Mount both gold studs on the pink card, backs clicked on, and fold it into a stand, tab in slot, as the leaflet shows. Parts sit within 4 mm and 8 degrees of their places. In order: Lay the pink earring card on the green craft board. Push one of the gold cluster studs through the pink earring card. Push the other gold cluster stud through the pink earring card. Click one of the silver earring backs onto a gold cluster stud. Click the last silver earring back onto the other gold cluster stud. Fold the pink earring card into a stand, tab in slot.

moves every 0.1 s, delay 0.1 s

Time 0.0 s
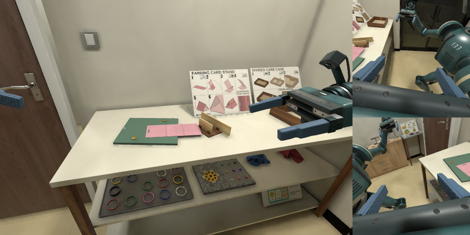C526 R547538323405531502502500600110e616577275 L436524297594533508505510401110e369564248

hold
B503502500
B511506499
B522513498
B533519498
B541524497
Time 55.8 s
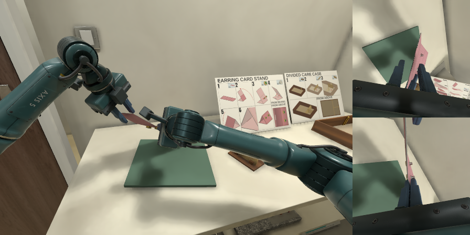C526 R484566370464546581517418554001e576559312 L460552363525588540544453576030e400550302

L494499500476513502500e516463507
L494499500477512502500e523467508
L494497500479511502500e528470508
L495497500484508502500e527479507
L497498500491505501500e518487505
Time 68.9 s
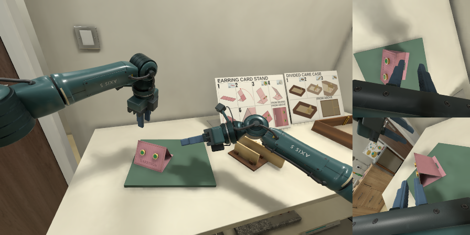C526 R503573356408537516534549580014e603571293 L469566378488595529543479588030e424525308

hold
hold
hold
hold
hold
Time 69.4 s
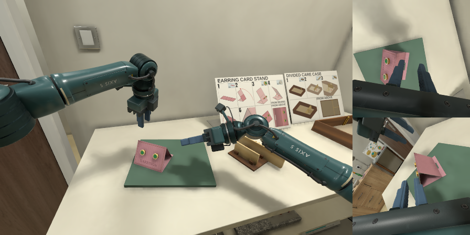C526 R503573356408537516534549580014e603571293 L469566378488595529543479588030e424525308

done
